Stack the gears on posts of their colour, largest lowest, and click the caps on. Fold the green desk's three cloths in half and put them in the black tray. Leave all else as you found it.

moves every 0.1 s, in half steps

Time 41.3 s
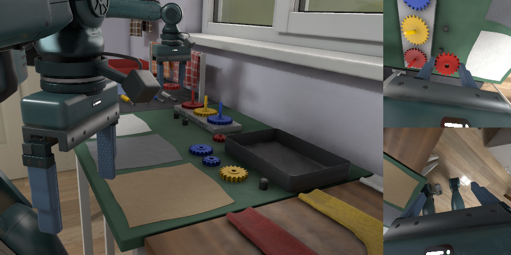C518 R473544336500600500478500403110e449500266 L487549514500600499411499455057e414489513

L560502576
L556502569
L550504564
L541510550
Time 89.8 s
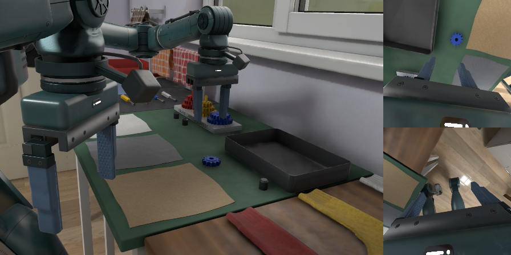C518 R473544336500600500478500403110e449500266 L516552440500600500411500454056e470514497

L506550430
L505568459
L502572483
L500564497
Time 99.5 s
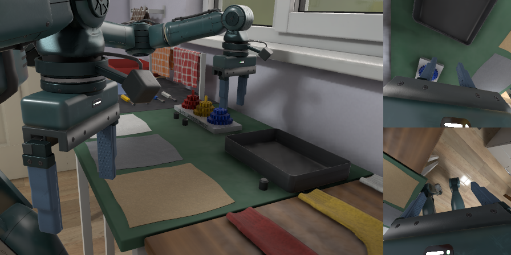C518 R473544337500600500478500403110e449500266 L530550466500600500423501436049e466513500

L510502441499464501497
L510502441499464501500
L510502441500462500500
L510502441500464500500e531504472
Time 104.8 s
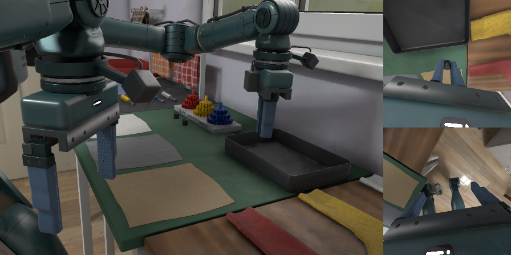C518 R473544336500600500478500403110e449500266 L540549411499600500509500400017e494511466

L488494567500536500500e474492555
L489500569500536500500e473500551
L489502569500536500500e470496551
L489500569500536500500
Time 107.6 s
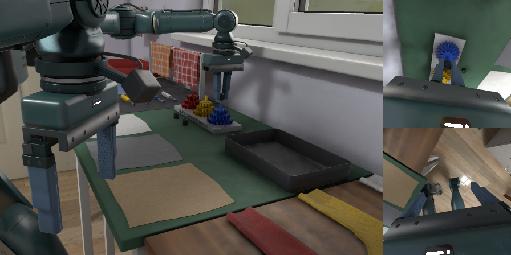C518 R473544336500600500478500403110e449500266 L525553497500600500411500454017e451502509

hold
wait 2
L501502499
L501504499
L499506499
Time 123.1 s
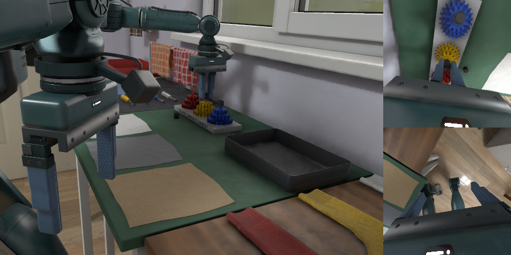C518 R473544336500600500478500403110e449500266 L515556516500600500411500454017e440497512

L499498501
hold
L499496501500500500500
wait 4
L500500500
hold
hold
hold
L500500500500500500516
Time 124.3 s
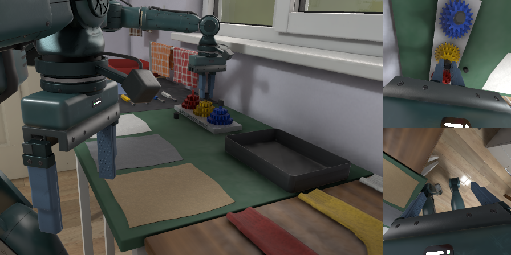C518 R473544337500600500478500403110e449500266 L515556516500600500411500454017e440497512

hold
hold
hold
hold
hold
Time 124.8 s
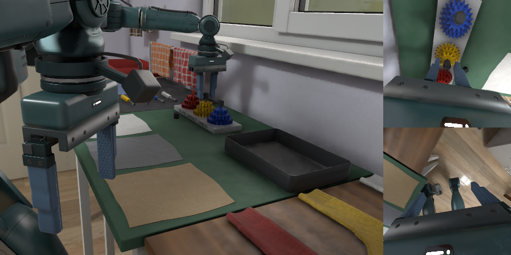C518 R473544336500600500478500403110e449500266 L515556516500600500411500454033e440497512

L499490501
L497480500
L493466502
L486462501
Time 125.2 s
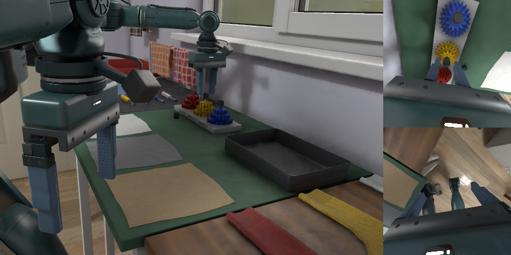C518 R473544336500600500478500403110e449500266 L514552516500600500411500454033e439496512

L463472502
L436490502
L421506501499500501500
L418520501
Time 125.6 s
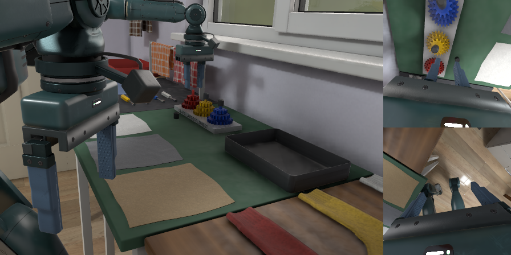C518 R473544336500600500478500403110e449500266 L502549517500600500411500454033e428490513

L432546501
L452568500
L476576500e492504500
L492572500
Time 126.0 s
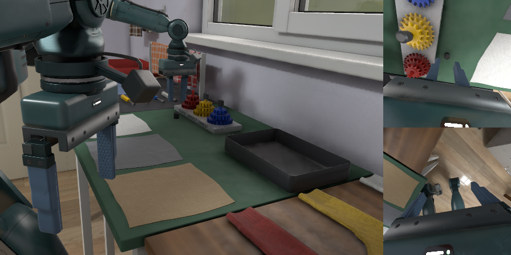C518 R473544336500600500478500403110e449500266 L491562517500600500411500454033e420487513

L500560500
L500548500
L500532500
L500522500
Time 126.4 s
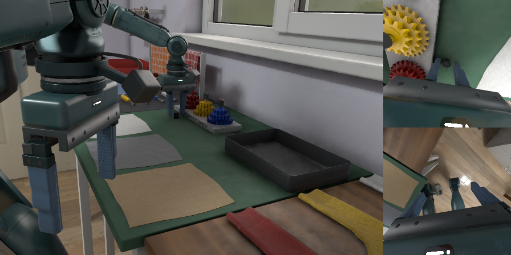C518 R473544337500600500478500403110e449500266 L491572517500600500411500454033e423488513

L500510500
hold
hold
L500500500500502500467
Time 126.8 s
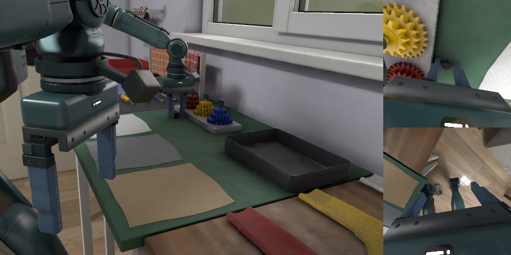C518 R473544336500600500478500403110e449500266 L491574517500600500411500454033e423488513

hold
hold
hold
hold
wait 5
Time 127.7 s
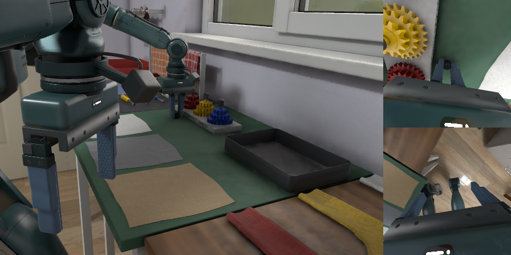C518 R473544336500600500478500403110e449500266 L491574517500600500411500455017e423488513

L500492500
L500482500
L500470500
L500458500
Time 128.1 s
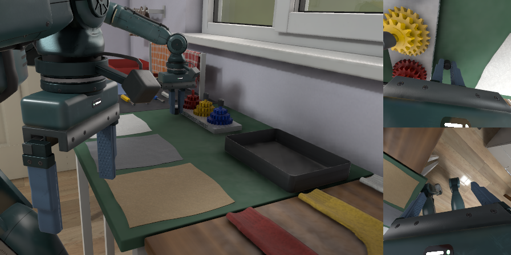C518 R473544336500600500478500403110e449500266 L491570517500600500411500455017e422488513

L500444500
L501430501
L508424510
L515428525501498501500
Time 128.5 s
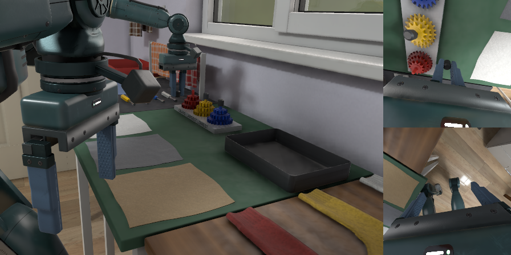C518 R473544336500600500478500403110e449500266 L492554518500600500411500455017e419486512

L528448544
L540472560
L544492564
L541500559
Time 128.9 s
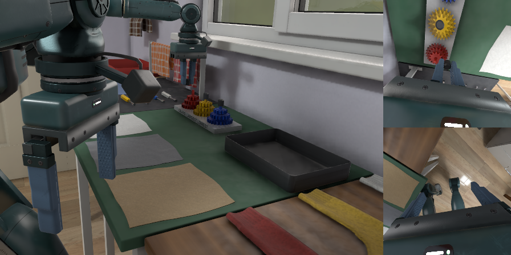C518 R473544337500600500478500403110e449500266 L499548529499600500411499454017e427489513

L532510545
L521518533
L511522518
L503518506
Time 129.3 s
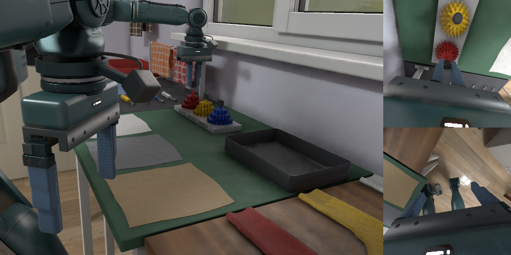C518 R473544337500600500478500403110e449500266 L504552536499600500411499454017e433492513

hold
L500502500
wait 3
L500502500
hold
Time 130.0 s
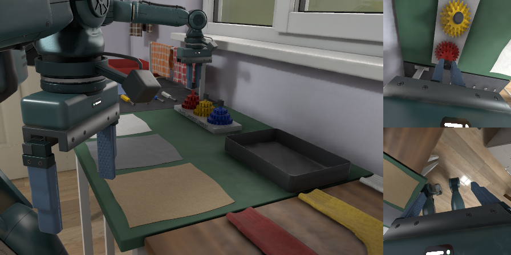C518 R473544336500600500478500403110e449500266 L504553536500600500411500454017e433492513

L501504499
L501506499
L501510499
L500510500
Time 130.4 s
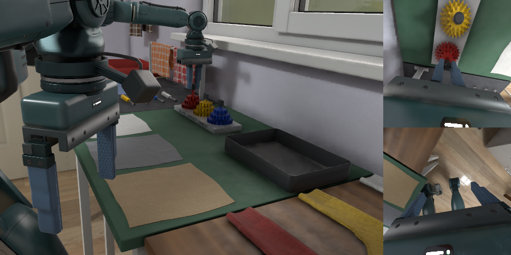C518 R473544336500600500478500403110e449500266 L504554536499600500411500454017e434493513

L500510500
L500510500
L500510500
L500510500
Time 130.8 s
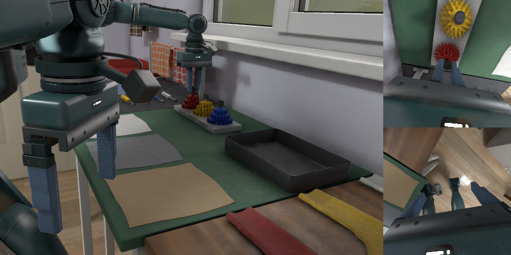C518 R473544336500600500478500403110e449500266 L504556536499600500411500454017e434493513

L500510500
L500500500
hold
hold
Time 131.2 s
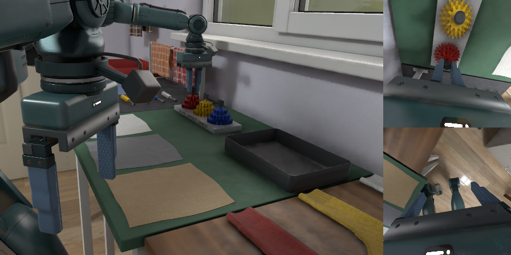C518 R473545337500600500478500403110e449500266 L504556536499600500411500454017e434493513

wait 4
L500502500
L500504500
L500506500
L500508500
L500510500
L500512500
L500514500
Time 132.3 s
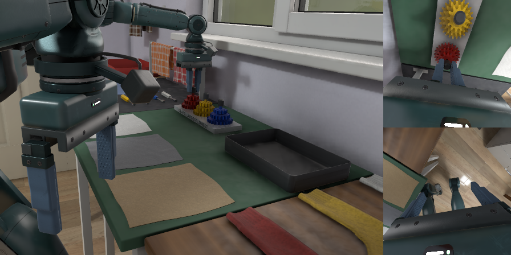C518 R473544336501600500478500403110e449500266 L504556536500600501411500454017e434493513

L499514501
L499516501
L499518501
L500520500
L500522500
L499524501
L499526501
L499528501
L499530501
hold
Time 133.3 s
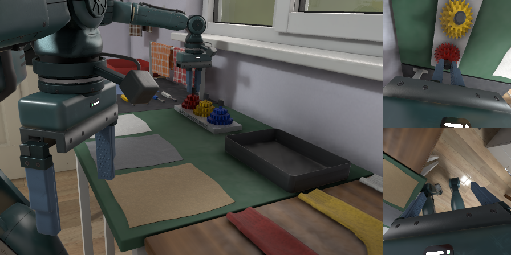C518 R473545336501600500478501403110e449500266 L504556536501600501411501454017e434493513

hold
L500526500
L500520500
L500516500
L499510501
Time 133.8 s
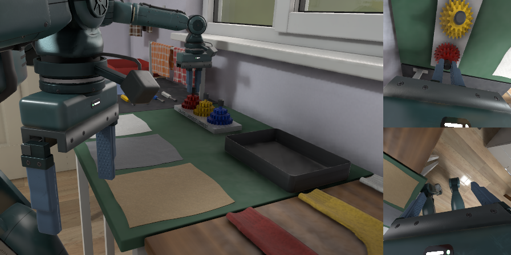C518 R473545336501600500478500403110e449500266 L504557536500600500411500454017e434493513

L499506501
L499500501
L499498501
hold
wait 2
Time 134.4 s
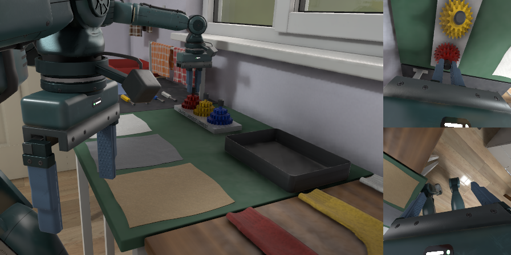C518 R473544336500600500478500403110e449500266 L504556536500600500411500454017e434493513

hold
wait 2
L500496500500500500516
hold
L500498500
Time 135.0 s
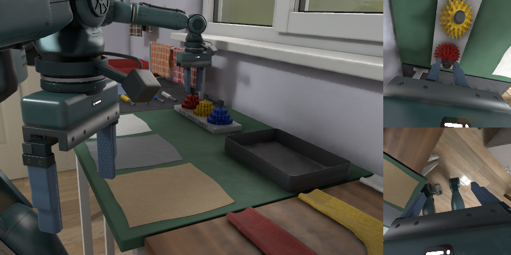C518 R473544337500600500478500403110e449500266 L504556536500600500411500454033e433492513

hold
hold
hold
L500494500
L500484500
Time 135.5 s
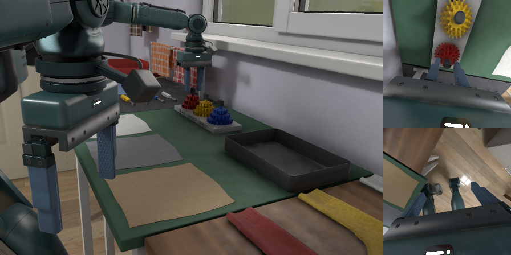C518 R473544337500600500478500403110e449500266 L504555536500600500411500454033e434492513

L499470499
L493462496
L473466489
L450476481500500500507
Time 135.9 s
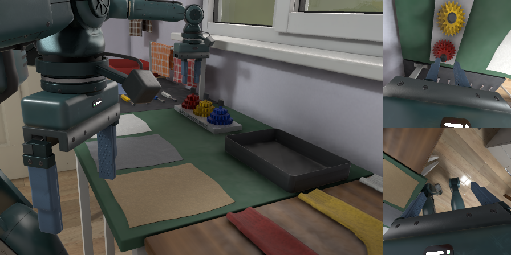C518 R473544336500600500478500403110e449500266 L500548534500600500411500454033e430490513

L432490476
L424500471499500501512
L418504469
L421504469499500501505
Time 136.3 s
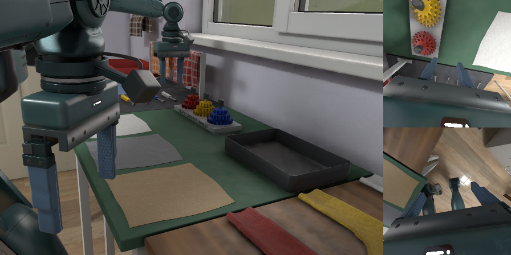C518 R473544336500600500478500403110e449500266 L484548528500600501411500454052e414483511

L426502471e427482482
L434502475
L445502480
L458502484
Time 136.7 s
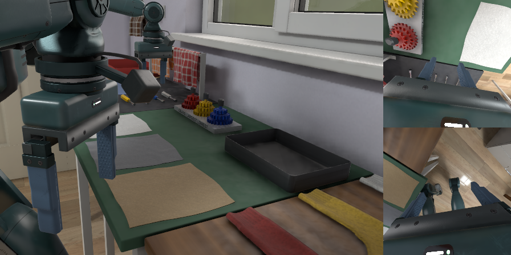C518 R473544336500600500478500403110e449500266 L472548524500600500411500454052e400479508

L470502489
L480502493
hold
hold
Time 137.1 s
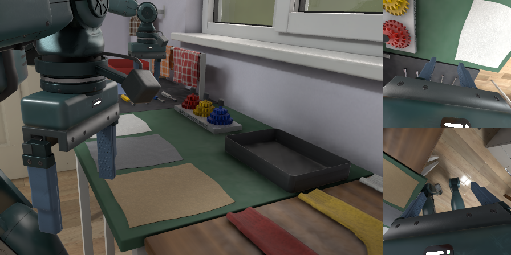C518 R473544336500600500478500403110e449500266 L467549522499600500411499454052e396478506

hold
hold
R499500504501500501500
R496500513506502503500
R493500523510502504500e503498500
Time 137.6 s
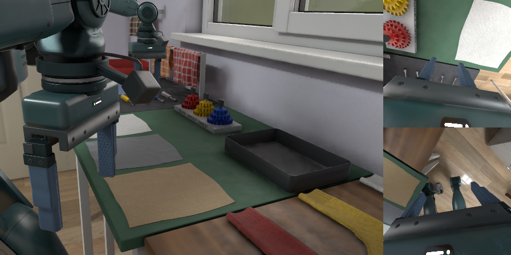C518 R472544338499600503477503403110e449500267 L467549522499600500411499454052e396478506

R487500532513504504500e503496500
R484498539517504505500e504496504
R481496548522506509500e504496501
R476492556525508512500e504492504 Le500500500
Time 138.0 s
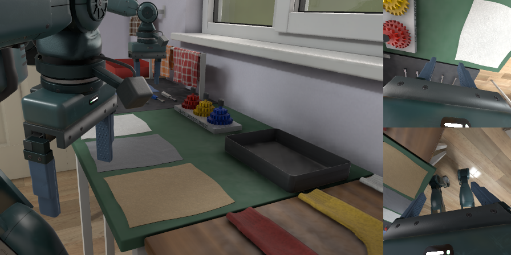C518 R469544346495599514474513404110e450499267 L467548522499600500411499454052e396478506

R472488564528510514500e506494505
R469484569531512517500e504494504
R466478577535516521500e504488504
R463470580535518524500e507492507
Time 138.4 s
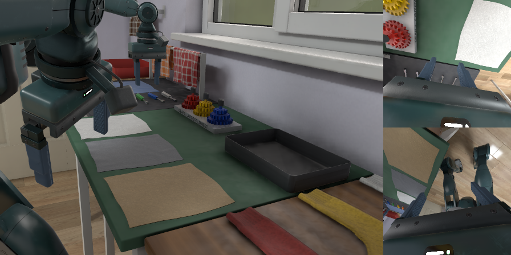C518 R463541361486592537463529412110e451497269 L467549522499600500411499454052e396478506

R462462581537520528500e506488505
R462456584538524532500e506488505
R465446584539528535500e508490510
R470436581540530539500e506490508
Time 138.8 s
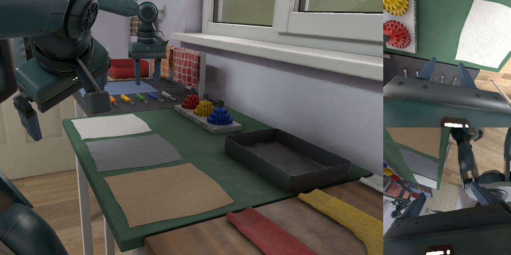C518 R454529381475571566437540433110e453494271 L467548522499600500411499454052e396478506

R478432578540532545500e506488508
R487426574538536550500e509490514 L500500500
R498422571537538555500e511490512
R513420566536542559500e512490516
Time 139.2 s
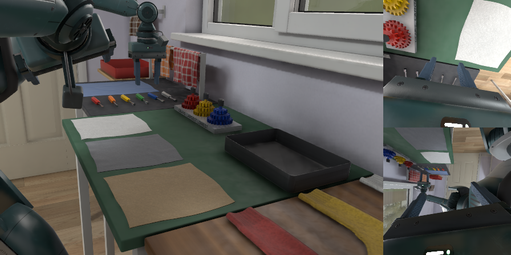C518 R452513397475539589410525464110e455491273 L467548522499600500411499454052e396478506

R534420561534546563500e514488521
R557424557532550569500e517490520
R580432551531554576500e520490526
R604444546530558583500e524494536
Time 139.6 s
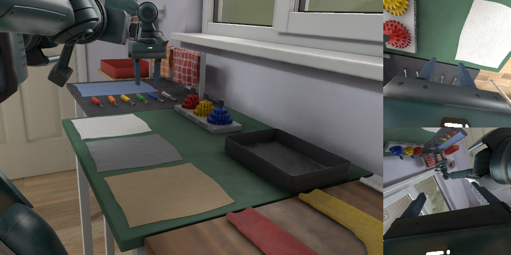C518 R465498409499509600403477501110e459488278 L467549522499600500411499454052e396478506

R625464538527562586500e529502542
R637484530527564589500
R637508521521564590500
R627530515517560586500e530504557
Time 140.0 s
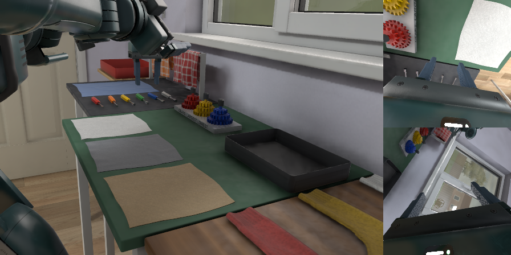C518 R494496415540505592446421528110e465488288 L467548522499600500411499454052e396478506

R615548507514560583500
R599566501513560581500
R578576498508558580500
R554584494504556576500e520508561
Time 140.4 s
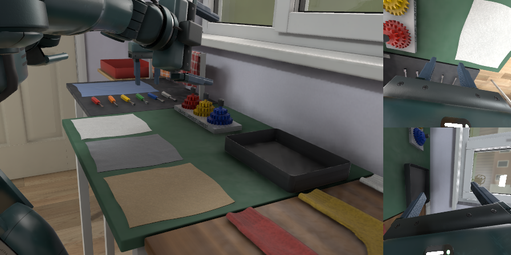C518 R512508415563527573506405531110e470489301 L467548522499600500411499454052e396478506

R532588491499554572500
R509590490496552570500
R489586488493548567500
R473580489489546563500
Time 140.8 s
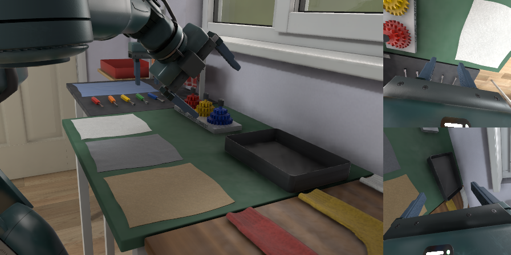C518 R514529413560567545568428517110e474492313 L467548522499600500411499454052e396478506

R460570488489542557500e505500551
R450560490487536553500
R444550490484532550500
R440540492482528546500
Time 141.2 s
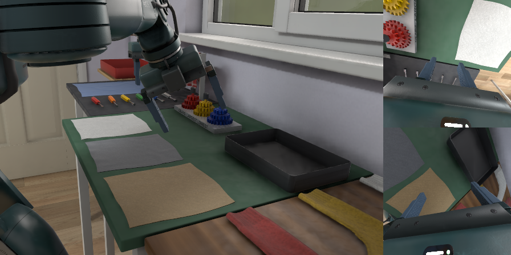C518 R503542411537590523593462501110e475493323 L467548522499600500411499454052e396478506

R439532493482524541500
R442522493485520535500e499498531
R446516494485518532500
R452510494486514528500
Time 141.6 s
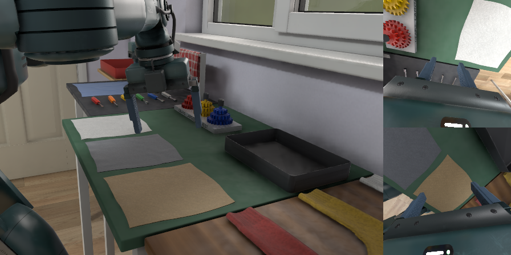C518 R491547410514599508599487490110e475493330 L467548522499600500411499454052e396478506

R457506496487510523500
R466502496491508519500
R474502498494506513500
R483502498495504509500
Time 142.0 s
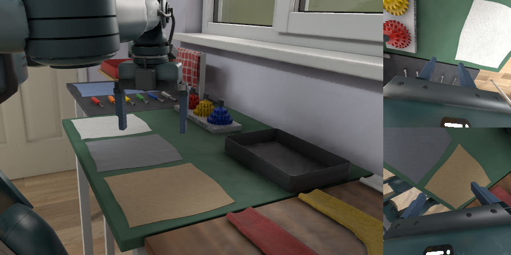C518 R484547409502600501599499485110e474495334 L467548522499600500411499454052e396478506

R490500499496502504500
hold
R500500500
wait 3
L501500499 B500500501
L504500496 B500501502
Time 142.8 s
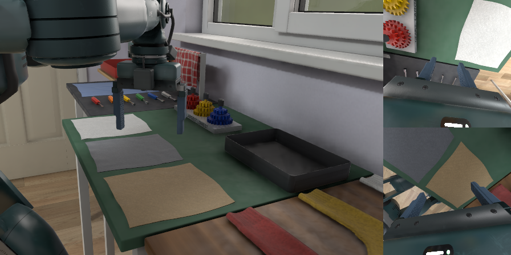C518 R483547409500600500599500485110e474495335 L467548522499600500411499454052e396478506

L508500494500502500500 B500501504
L510500492 B500501506
L511500491500504500500 B501501507
L514500488 B501502508
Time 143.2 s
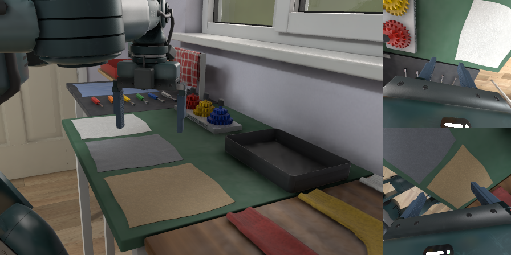C518 R483547411500600500599500486110e475495336 L467548522499600500411499455052e396478507

L516502485500504500500 B501503509
L518500484499504499500 B501503511
L520500483499506499500 B501503512
L523500480500506500500 B501503514
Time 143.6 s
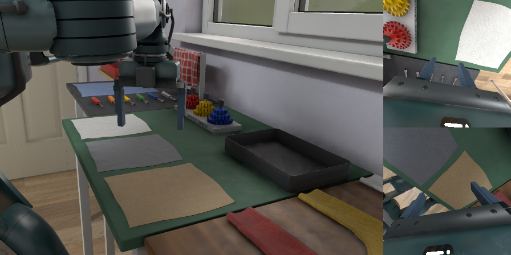C518 R483547415500600500599500490110e477495340 L468548522500600500411500455052e395479509

L524500479500506500500 B501504515
L526500477500506500500 B501504516
L529500477500506500500 B501504517
L531500474500508500500 B501504518
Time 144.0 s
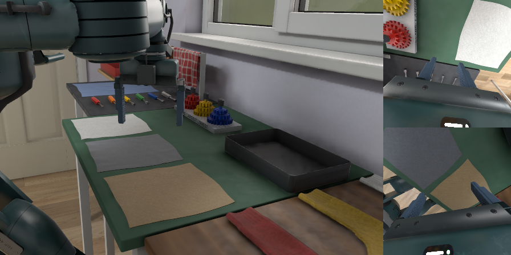C518 R482547421500600500600500495110e480495345 L468548522500600500411499454052e395480512

L534500471500508500500 B501505519
L532500470500508500500 B501505520
L532500470500508500500 B501505521
L535500470500508500500 B501505522
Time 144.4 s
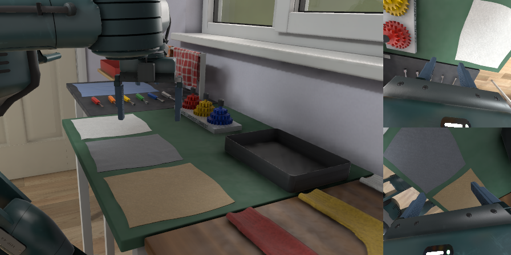C518 R480547428500600500600500501110e483495352 L467548522499600500411499454052e394482516

L538500467500510500500 B502505523
L538502467500510500500 B502506523
L538500467500510500500 B502506523
L539500465500510500500 B501506524
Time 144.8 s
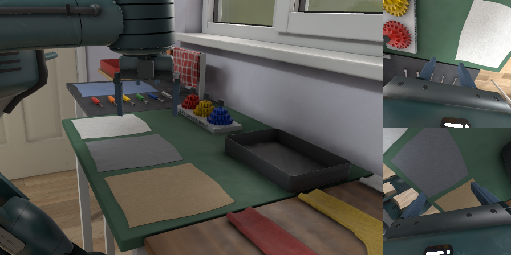C518 R479547436500600500600500508110e486495360 L468548522499600500411499455052e394485521

L541500464500510500500 B501506524
L541500464500510500500 B501506524
L542500465499508499500 B502506525
L541500464499510499500 B502506525
